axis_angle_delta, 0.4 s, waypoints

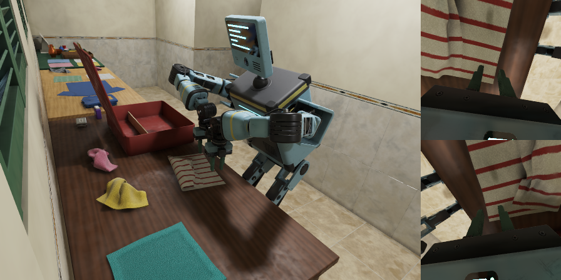R 377 -69 50, 1 0 -100, 98 -18 1, 32. L 406 91 50, 1 1 -100, -98 19 -1, 32. Base. Camera 956 843 654, -50 -74 -45, -85 53 6

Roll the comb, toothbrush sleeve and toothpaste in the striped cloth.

right position: 0.1 0.0 -1.6; rotation: -0.30 0.95 0.01 0.5
left position: 0.1 0.0 -1.6; rotation: 0.10 0.99 0.07 0.2
base: 0.0 0.0 0.0
